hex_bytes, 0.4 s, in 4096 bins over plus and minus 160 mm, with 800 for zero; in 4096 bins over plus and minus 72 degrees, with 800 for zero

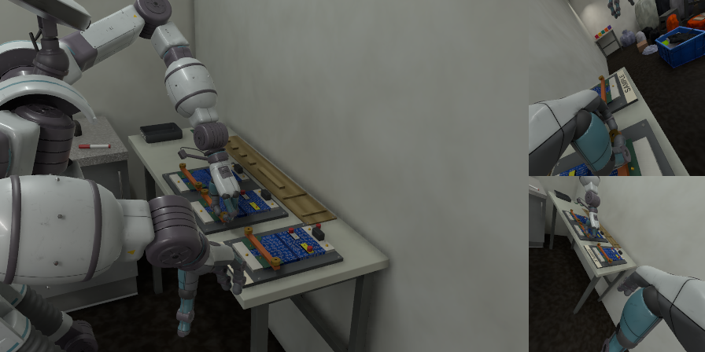R -89 629 789, 0 100 1, 51 -1 86, 119, tips 21 -14 152, 30 130 154, 6 130 155. L -103 802 1416, 0 100 1, -55 0 83, 6, tips 32 -40 133, 27 -75 135, 9 -56 78. Base. Camera 824, 1 42 91, 100 -2 0

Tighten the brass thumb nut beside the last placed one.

8008008008008008000008008008008008008008008008008117F47FC7FF80B9BAFFF80A7FA7F97F87F280E800800800800800800
